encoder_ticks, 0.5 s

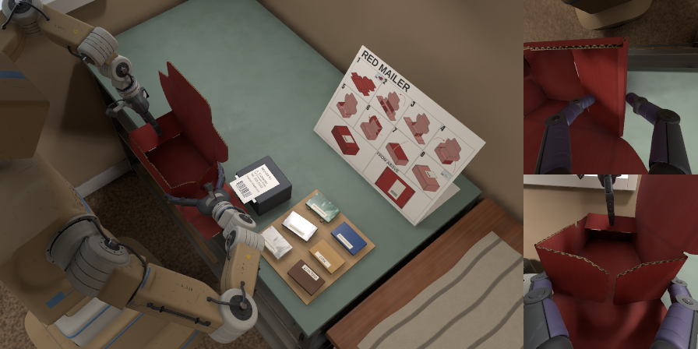R joints 40 51 -62 98 -26 27 131, 391 -104 793, 16 96 -24, 99 -16 1, 126, tips 0 -85 139, 0 84 139. L joints 108 20 -105 102 -62 7 75, 422 93 832, 11 -25 -96, 16 96 -23, 46, tips 0 31 146, 0 -32 147. Torso joints 386. Base. Camera -8 -754 1985, 39 37 -84, 69 -73 0
2505,2630,1337,3168,1750,2356,3538,126,0,-85,139,0,84,139,3280,2278,851,3205,1346,2126,2898,46,0,31,146,0,-32,147,386,0,0,2048

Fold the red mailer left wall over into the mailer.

2506,2630,1338,3168,1749,2355,3543,126,0,-68,146,0,63,147,3299,2214,821,3183,1320,2122,2926,43,0,28,146,0,-30,147,386,0,0,2048
